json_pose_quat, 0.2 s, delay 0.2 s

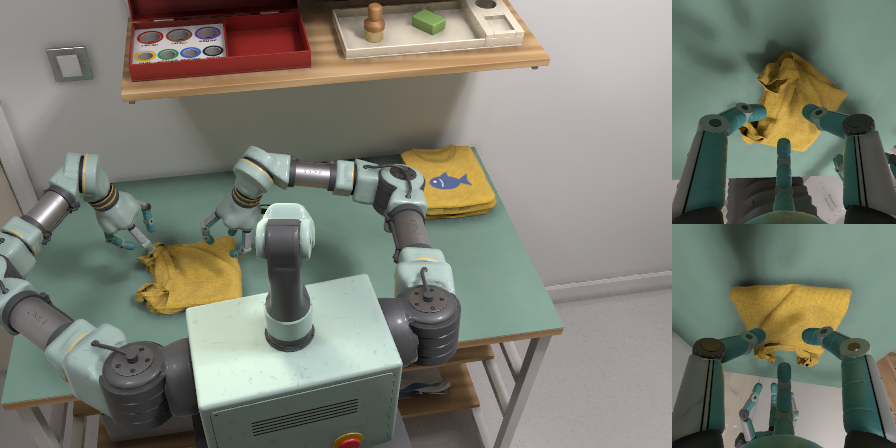R 532 48 905, 17 33 -93, -83 56 5, 48, tips 0 -32 147, 28 16 146, -27 16 147. L 580 223 903, 9 -32 -94, 81 -53 26, 48, tips 0 32 147, 27 -16 147, -27 -16 147. Base. Camera -544 93 1993, 69 -19 -70, -26 -97 1
{"right": {"position": [0.532, 0.048, 0.905], "rotation": [0.157, -0.457, 0.869, 0.110], "gripper": 0.048, "thumb": [0.000, -0.032, 0.147], "index": [0.028, 0.016, 0.146], "middle": [-0.027, 0.016, 0.147]}, "left": {"position": [0.580, 0.223, 0.903], "rotation": [0.166, 0.874, 0.455, -0.035], "gripper": 0.048, "thumb": [0.000, 0.032, 0.147], "index": [0.027, -0.016, 0.147], "middle": [-0.027, -0.016, 0.147]}, "base": [0.000, 0.000, 0.000]}

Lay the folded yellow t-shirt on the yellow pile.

{"right": {"position": [0.500, 0.026, 0.902], "rotation": [0.115, -0.367, 0.915, 0.124], "thumb": [0.000, -0.032, 0.146], "middle": [-0.027, 0.016, 0.146]}, "left": {"position": [0.612, 0.191, 0.902], "rotation": [0.163, 0.938, 0.307, 0.007], "middle": [-0.028, -0.016, 0.147]}}
